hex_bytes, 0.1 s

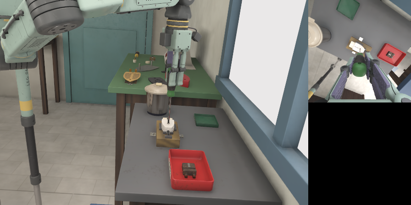R 70 209 793, 0 100 0, 46 0 -89, 28. Base. Camera 1123, 2 35 94, 100 -6 0

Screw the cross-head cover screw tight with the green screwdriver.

8068058007FC801AA6D8C800800800
